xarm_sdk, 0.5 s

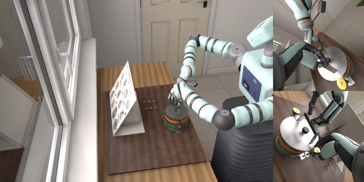R 453 -184 928, 0 0 -100, 93 36 0, 17, tips 13 25 104, 20 52 105, 6 57 105. L 460 -93 977, 0 0 -100, 5 100 0, 17, tips 12 -25 104, 20 -54 105, 5 -55 105. Base. Camera 817 1013 1954, -8 -79 -61, -99 14 -4
right.set_servo_cartesian([452.7, -183.6, 927.7, 179.9, 0.0, 110.9])
right.set_gripper_position(176)
right.move_thumb(12.9, 25.1, 104.1)
right.move_index(19.8, 52.1, 104.8)
right.move_middle(5.6, 56.7, 105.0)
left.set_servo_cartesian([459.7, -92.9, 977.5, 180.0, 0.0, 177.2])
left.set_gripper_position(175)
left.move_thumb(12.2, -25.0, 104.0)
left.move_index(19.9, -53.7, 105.0)
left.move_middle(5.2, -54.5, 105.0)
base.move(0.0, 0.0, 0.0)

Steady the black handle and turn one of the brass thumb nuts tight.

right.set_servo_cartesian([454.6, -182.5, 926.9, 180.1, 0.1, 91.2])
right.set_gripper_position(5)
right.move_thumb(16.4, 49.4, 93.9)
right.move_index(18.3, 42.1, 101.2)
right.move_middle(4.4, 42.9, 99.2)
left.set_servo_cartesian([460.7, -91.8, 967.0, 179.9, -0.1, 177.2])
left.set_gripper_position(225)
left.move_thumb(15.2, -22.0, 106.0)
left.move_index(20.1, -56.6, 106.3)
left.move_middle(6.2, -54.5, 106.0)
base.move(-0.1, 0.0, 0.0)
